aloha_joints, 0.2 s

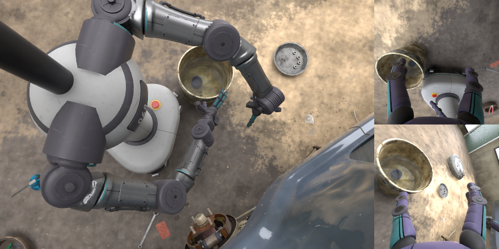R joints 56 8 76 74 -66 -8 -27, 294 139 468, 8 87 -49, 55 37 75, 83, tips 0 -50 96, 8 49 97, -8 49 97. L joints 83 10 52 46 114 58 -58, 432 121 475, 0 0 -100, 0 -100 0, 83, tips 0 50 96, 8 -49 97, -8 -49 97. Torso joints 16. Camera 239 -79 1272, -2 13 -99, 97 23 1
[1.455, 0.168, 0.913, 0.811, 1.991, 1.013, -1.010, 1.00, 0.000, 0.050, 0.096, 0.008, -0.049, 0.097, -0.008, -0.049, 0.097, 0.973, 0.147, 1.324, 1.300, -1.160, -0.141, -0.464, 1.00, 0.000, -0.050, 0.096, 0.008, 0.049, 0.097, -0.008, 0.049, 0.097, 0.016]

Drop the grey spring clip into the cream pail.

done
